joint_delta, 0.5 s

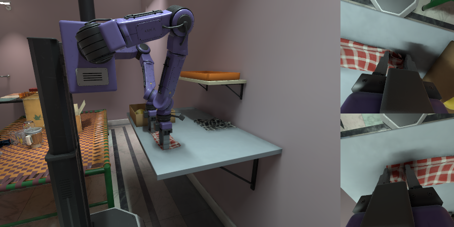R joints 112 3 21 120 -102 -24 -60, 328 -135 816, 0 1 -100, 0 100 1, 45. L joints 98 20 40 116 -94 -51 -65, 334 96 816, 0 0 -100, -1 100 0, 45. Torso joints 841. Base. Camera 57 -903 1191, 36 90 -26, 93 -37 -1

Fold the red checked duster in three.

R513510491511495507492501 L513515492513499503492501 B500500500
